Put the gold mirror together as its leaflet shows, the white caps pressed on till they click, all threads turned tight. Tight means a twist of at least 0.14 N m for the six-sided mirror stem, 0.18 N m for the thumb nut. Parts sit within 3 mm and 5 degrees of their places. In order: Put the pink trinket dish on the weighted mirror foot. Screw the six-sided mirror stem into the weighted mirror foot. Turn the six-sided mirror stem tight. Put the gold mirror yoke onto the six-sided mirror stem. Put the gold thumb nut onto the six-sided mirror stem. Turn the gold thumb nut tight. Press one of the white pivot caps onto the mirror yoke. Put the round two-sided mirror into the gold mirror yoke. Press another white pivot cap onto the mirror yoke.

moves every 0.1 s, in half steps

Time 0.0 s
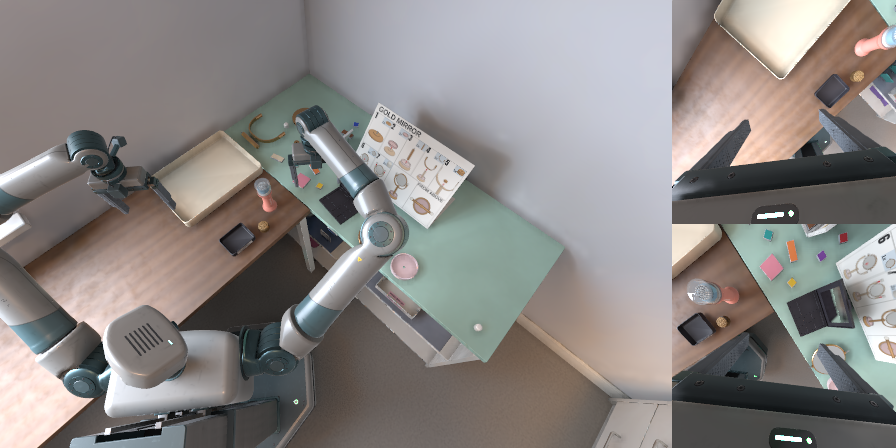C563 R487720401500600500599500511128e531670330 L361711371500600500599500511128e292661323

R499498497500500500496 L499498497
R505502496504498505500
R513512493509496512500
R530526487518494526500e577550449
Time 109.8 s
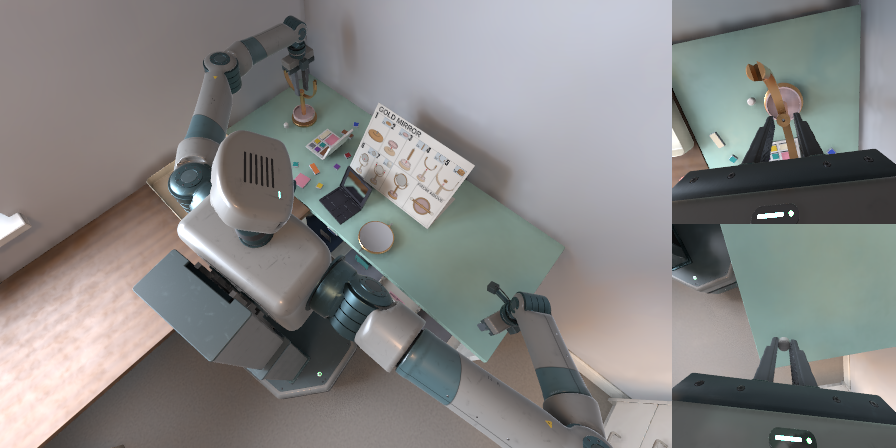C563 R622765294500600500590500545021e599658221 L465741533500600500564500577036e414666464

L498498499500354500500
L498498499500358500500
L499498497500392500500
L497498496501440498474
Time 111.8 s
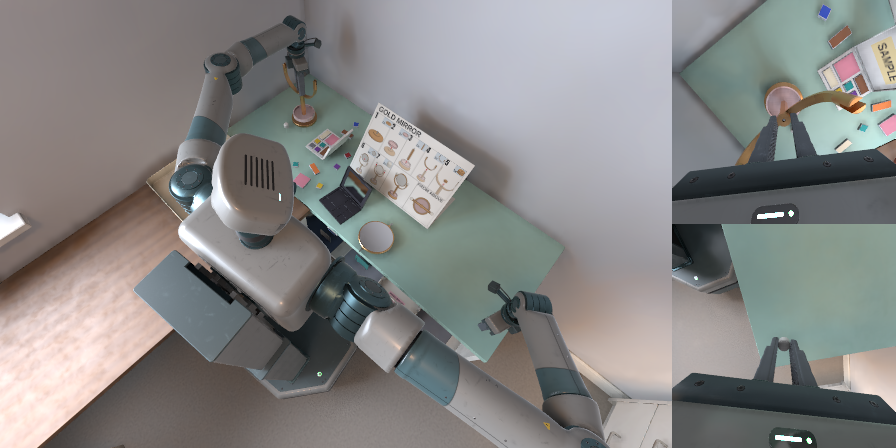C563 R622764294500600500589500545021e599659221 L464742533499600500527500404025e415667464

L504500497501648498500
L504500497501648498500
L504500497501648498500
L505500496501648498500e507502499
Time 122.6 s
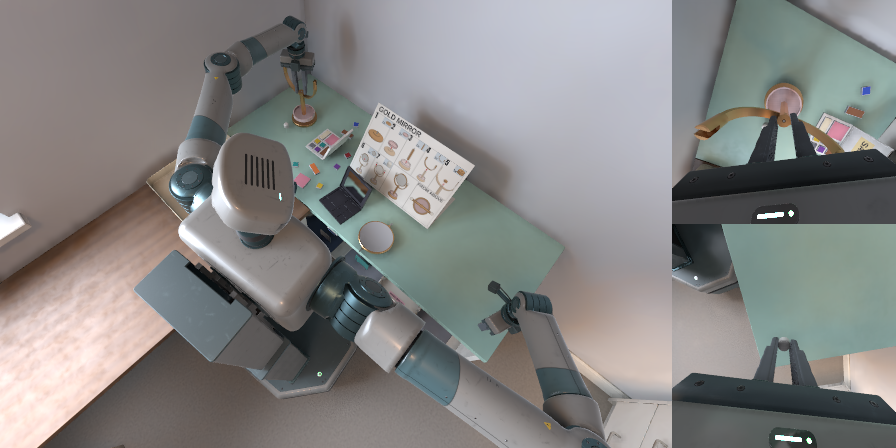C563 R622764294500600500589500545021e599659221 L465742533500600500596500471024e415666464

L498500499501650498500e506502501
L498500499501650498500
L498500499501652498500
L498500499501652498500
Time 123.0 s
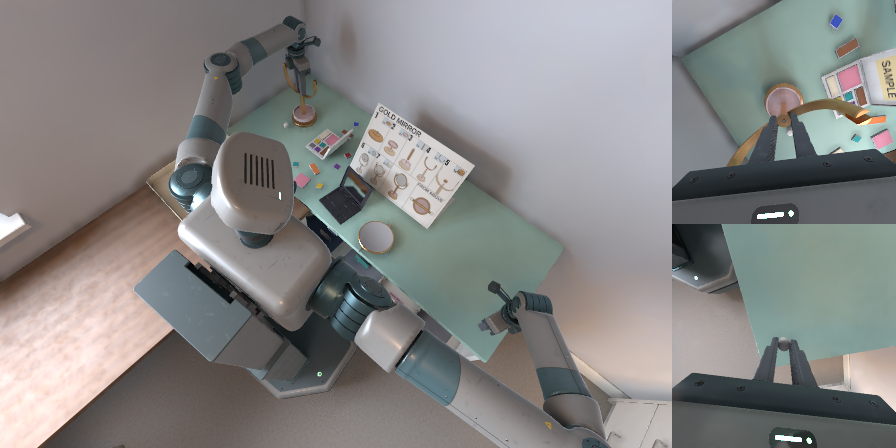C563 R622764294500600500589500545021e599658221 L465742533500600500540500408024e415667464

L498500499500650500500e505500498
Re502502501 L498500499502650501500
L498500499502650501500
L498500499501634498500
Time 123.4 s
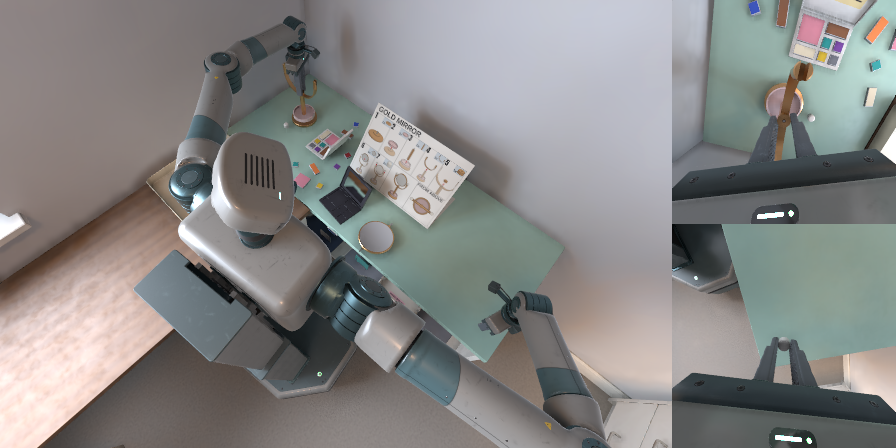C563 R622764294500600500589500545021e599658221 L465742533500600500457500410024e415666464

L498500499501608498500
L498500499501586498500
L498500499500574500500
L498500499500570500500
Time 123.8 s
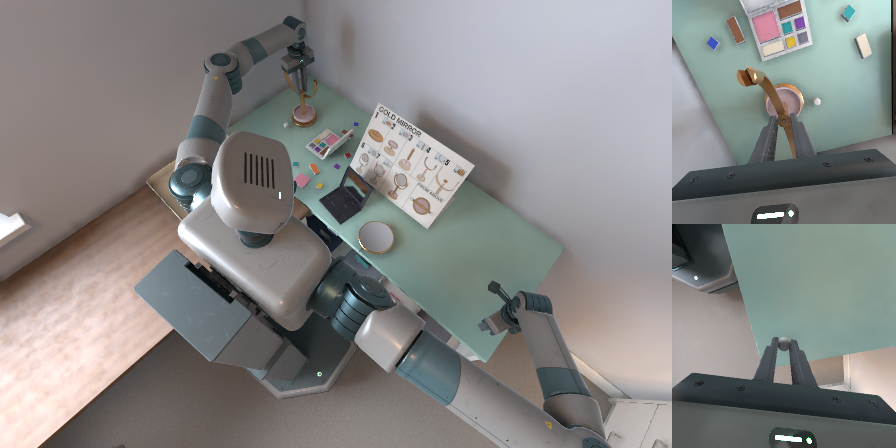C563 R622764294500600500589500545021e599658221 L465742533500600500419500442024e415667464

L498500499500568500500
L499500497501568498500
L499500497501568498500
L498500499501554498500
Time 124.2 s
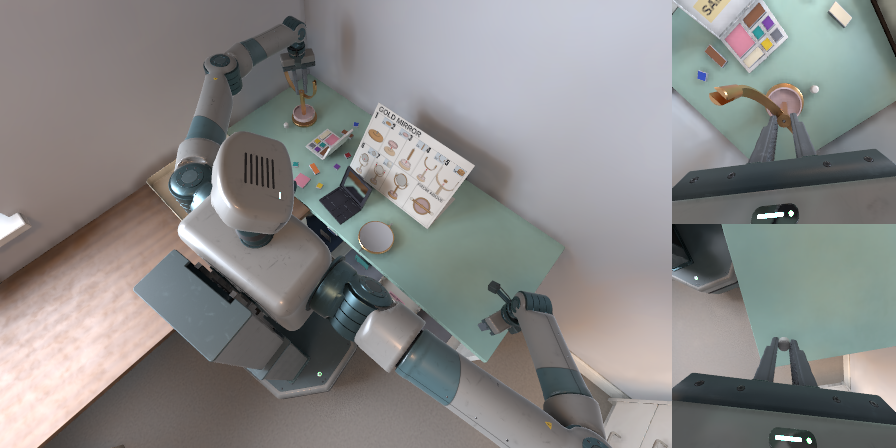C563 R622764294500600500589500545021e599658221 L465742533500600500403500476024e414667464

L498500499500534500500
hold
R498498499
hold
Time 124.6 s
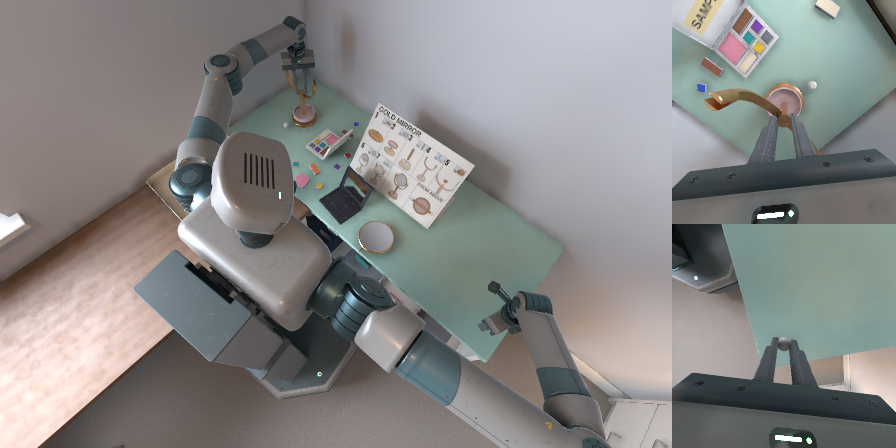C563 R622764294500600500589500545021e599658221 L465742533500600500401500486024e414668464

hold
L498500499500502500517
hold
hold
hold
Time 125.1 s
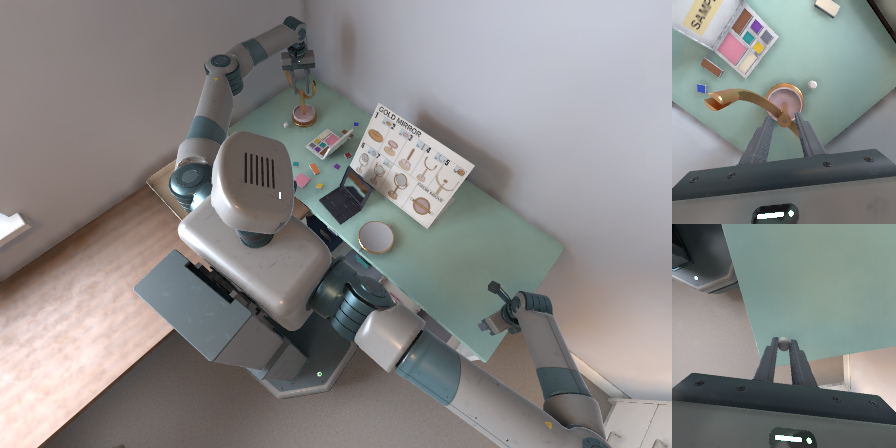C563 R622764294500600500589500545021e599658221 L465742533500600500401500486041e415668464

L497494498
L497484496
L496470491500496500500
L490456474499484506500
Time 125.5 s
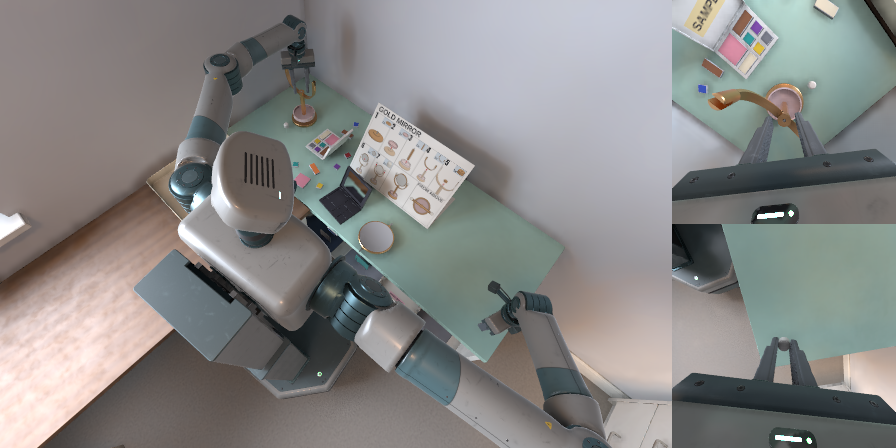C563 R622764294500600500589500545021e599658221 L465740533500600500401500486041e414667464

L483446449498470512500e471462498
L476448413495448520500
L479460383491430525493
L496478365486416520500
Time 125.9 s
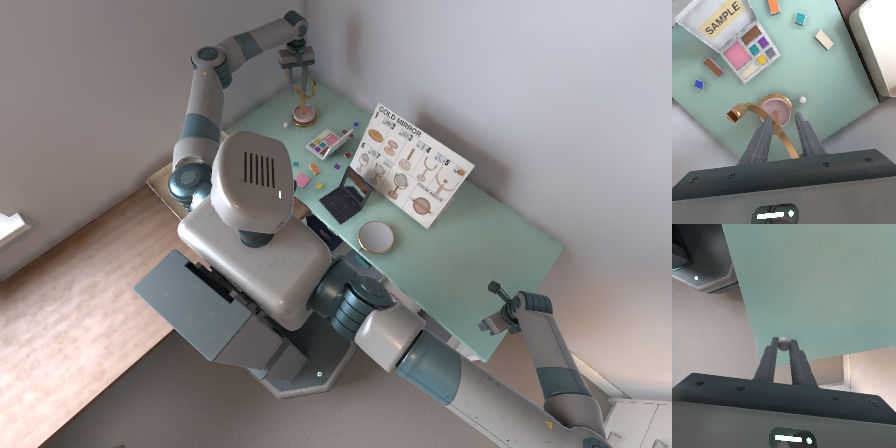C563 R622764294500600500589500545021e599658221 L462732521491600497408491462040e407661464

L521494360484406512500
Re503506504 L550508358480398503500e479510497
L569516357477392496500e477518496
L579520356473390494500e480522498
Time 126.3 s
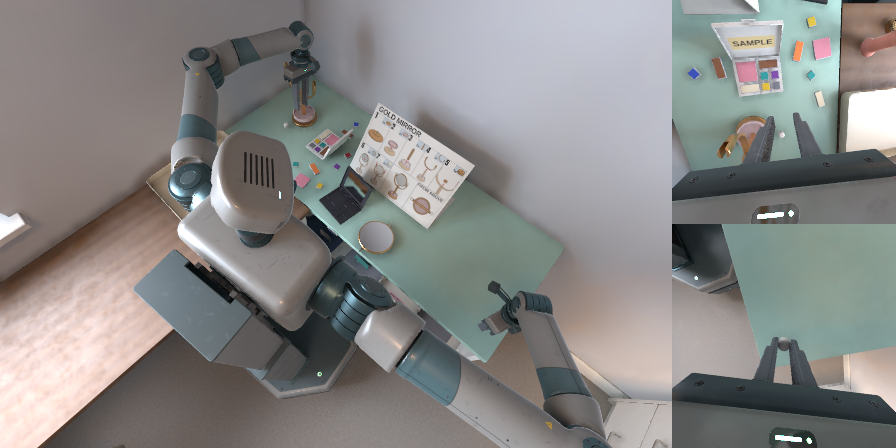C563 R622764294500600500589500545021e599658221 L468733498493598483442482421034e401662463

L580520357470392497500e480524498
L582522358463392500500e485524498
L585520357459392504500
L585518357455394507500
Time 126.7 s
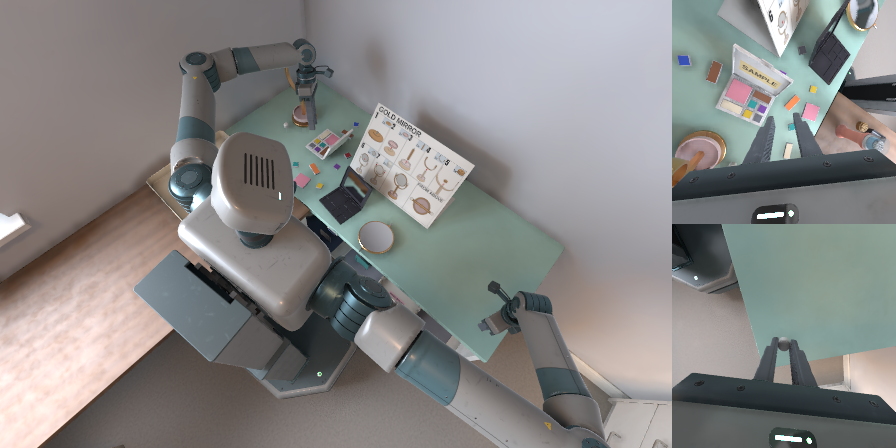C563 R622764294500600500589500545021e599659221 L481737475509594467497467406034e398665463

L584518359453398510500
L583518361451404514500
L583522361449414513500e507536499
L579528363457434508500e512536500
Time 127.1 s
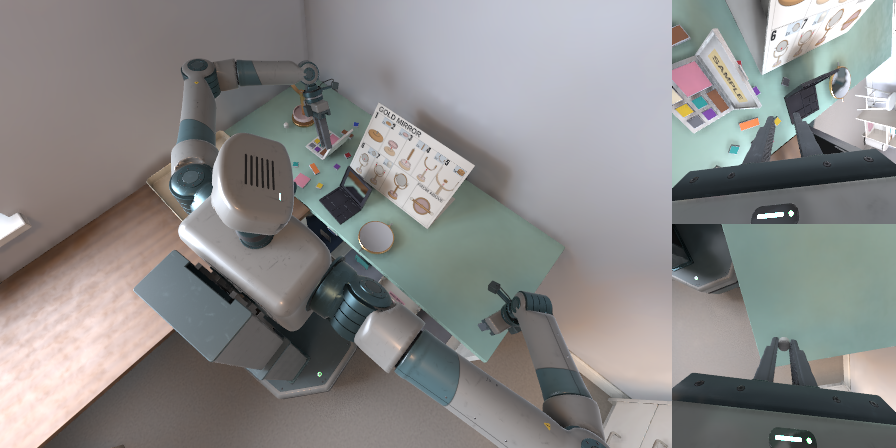C563 R622764294500600500589500545021e599659221 L495740452524585453547447429034e397671462

L573538367468456500500e514540499
L567548368479476493500e519546499
L566554370487490486500e532550500
L565556369492498482500e539554499
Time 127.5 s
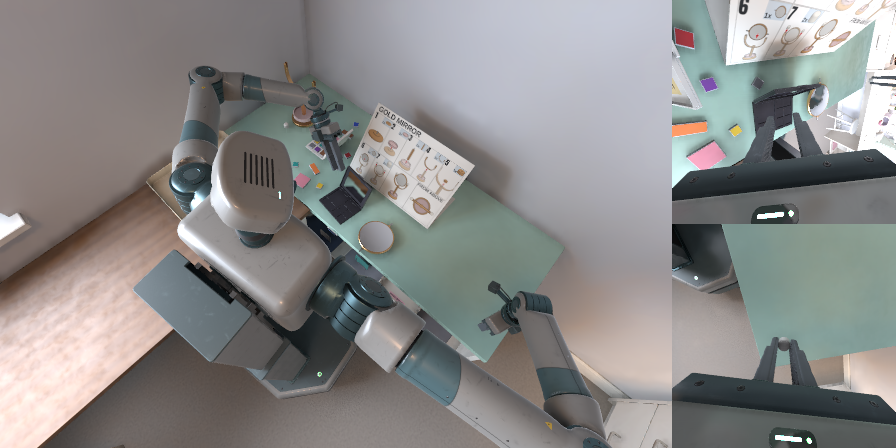C563 R622764294500600500589500545021e599658221 L506748431534577447559438448034e400677462

L564556371496502479500e545558498
L564558371496504479500e552558497
L563558372498504478500
L562556374497502480500
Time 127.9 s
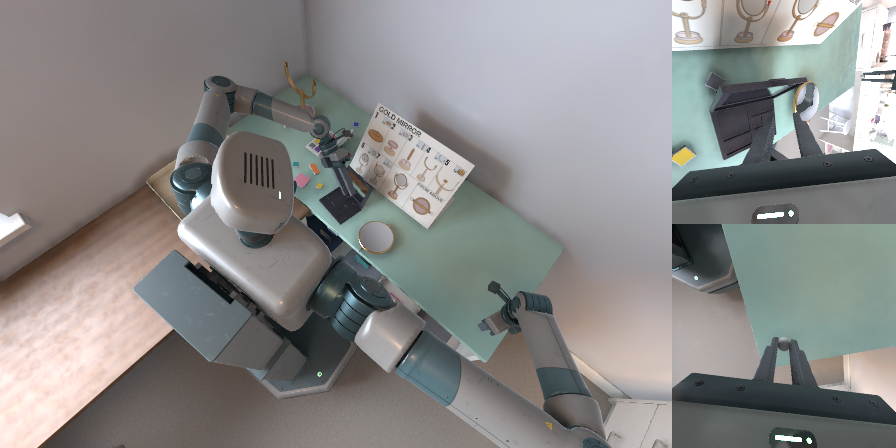C563 R622764294500600500589500545021e599658221 L517757410541572445551431448034e408686462

L557552383497502480500
L545540404497502485500
L532530431500502488500
L517516461
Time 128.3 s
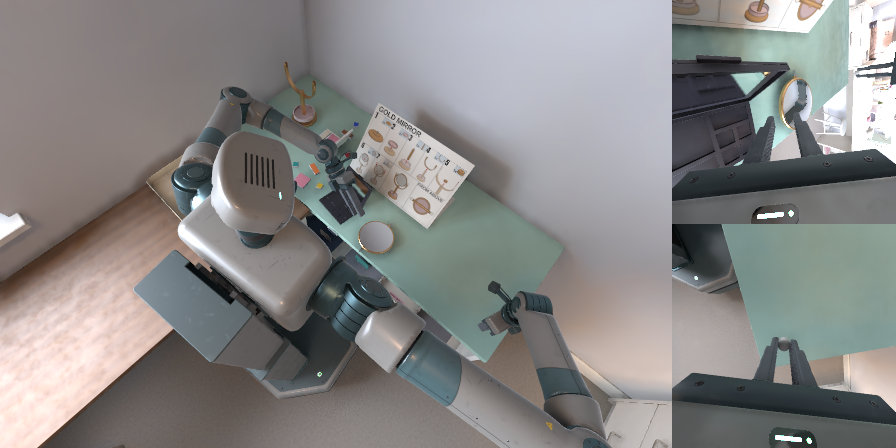C563 R622764294500600500589500545021e599658221 L525765393547568443544427448034e417694460

L508506482500500496500
hold
hold
hold
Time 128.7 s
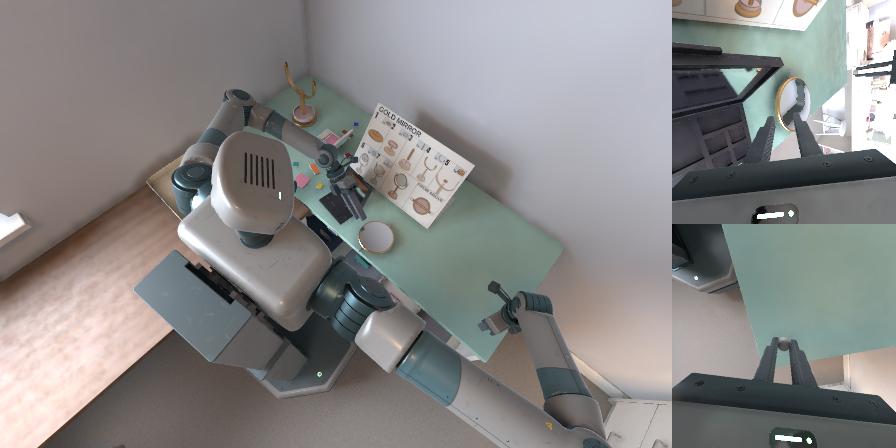C563 R622764294500600500589500545021e599658221 L526766391548567443543426448034e418696460

hold
hold
L496500503
L495500504
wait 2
